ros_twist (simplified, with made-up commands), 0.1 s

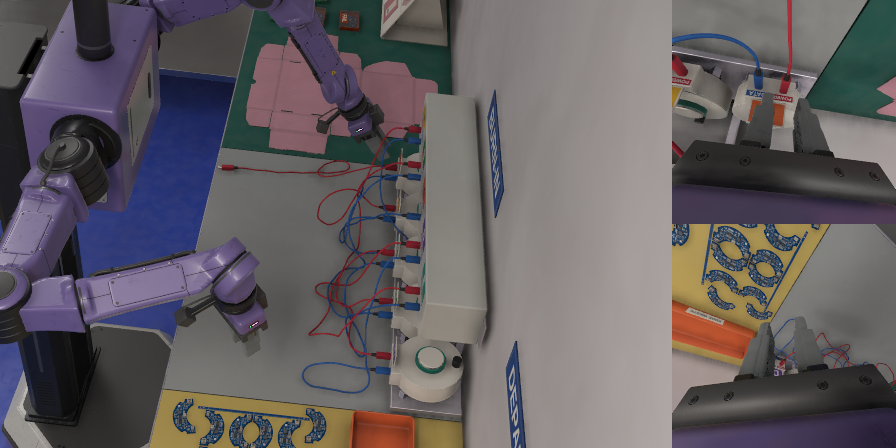R 391 -415 1032, 13 12 -98, -64 76 0, 26. L 615 291 901, 57 0 -82, 0 100 0, 26. Base. Camera 500 -1442 2329, 1 72 -70, 99 7 9

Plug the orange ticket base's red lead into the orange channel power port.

right_twist: {linear: {x: 0.000, y: 0.000, z: 0.000}, angular: {x: 0.00, y: 0.00, z: 0.00}}
right_gripper: {position: 0.026}
left_twist: {linear: {x: -0.176, y: 0.000, z: 0.041}, angular: {x: 0.00, y: 0.00, z: 0.00}}
left_gripper: {position: 0.026}
cmd_vel: {linear: {x: 0.000, y: 0.000}, angular: {z: 0.00}}
